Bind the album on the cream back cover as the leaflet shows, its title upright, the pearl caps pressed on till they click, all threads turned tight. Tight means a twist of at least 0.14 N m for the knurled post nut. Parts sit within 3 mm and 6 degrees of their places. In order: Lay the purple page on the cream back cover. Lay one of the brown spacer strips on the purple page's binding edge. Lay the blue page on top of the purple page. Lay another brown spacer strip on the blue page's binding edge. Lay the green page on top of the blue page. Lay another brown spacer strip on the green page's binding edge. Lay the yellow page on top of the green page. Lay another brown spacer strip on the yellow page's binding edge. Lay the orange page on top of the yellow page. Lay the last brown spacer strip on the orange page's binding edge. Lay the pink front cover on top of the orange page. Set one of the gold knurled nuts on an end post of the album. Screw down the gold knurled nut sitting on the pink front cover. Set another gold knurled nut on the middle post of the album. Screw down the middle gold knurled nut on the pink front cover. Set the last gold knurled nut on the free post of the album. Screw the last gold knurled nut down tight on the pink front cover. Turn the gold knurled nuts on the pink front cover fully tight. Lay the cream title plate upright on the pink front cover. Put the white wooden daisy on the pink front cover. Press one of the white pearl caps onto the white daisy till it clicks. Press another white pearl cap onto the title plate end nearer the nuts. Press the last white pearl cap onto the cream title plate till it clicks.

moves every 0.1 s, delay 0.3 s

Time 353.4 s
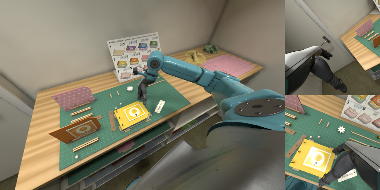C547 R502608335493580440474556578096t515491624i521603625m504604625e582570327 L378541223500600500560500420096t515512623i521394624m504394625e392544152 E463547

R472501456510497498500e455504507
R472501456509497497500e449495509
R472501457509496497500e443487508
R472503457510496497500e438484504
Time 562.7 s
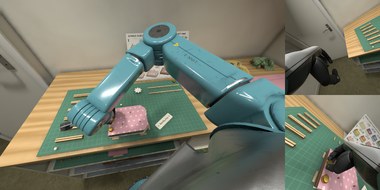C547 R469604307500600500493500600014t515532625i524560626m507561626e518532328 L381542218500600500560500420013t517473607i517433608m506456574e410523134 E463547

R501500500500444500500t499498499
R501500500500443500500t500498499e548488506
R501500500499446500500t500499500i500502500 Le501498500
R499499501499462501500
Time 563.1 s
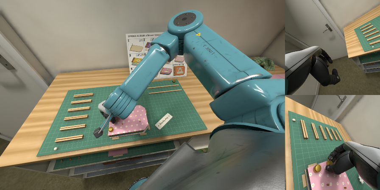C547 R469604307500600500422500563019t515529625i524563626m507564626e536527335 L381542219500600500560500420013t517473607i517433608m506456574e410523134 E463547

R499498501500480501500
R500500500500488500500t500501500
R499500500499490500500
R500500500499490500500
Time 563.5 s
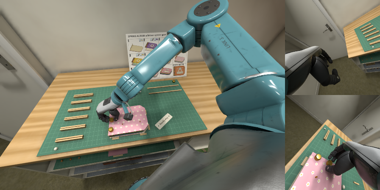C547 R469604307500600500400500506022t515528624i524565626m507565626e549521335 L381542219500600500560500420013t517473607i517433608m506456574e411522134 E463547

R500500500500490500500
R500500500500490500500
R500500499500489500500
R500499501500490500500
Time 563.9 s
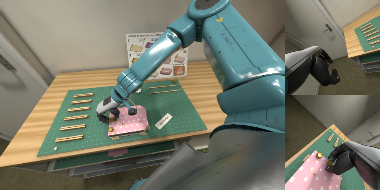C547 R469604307500600500401500488021t515529624i524565626m507565626e548516334 L381542219500600500560500420013t517473607i517433608m506456574e411522134 E463547

R500500502500491500500e490489493
R499500501501489500500
R500501499500483500500
R500500499500478500500e527556522
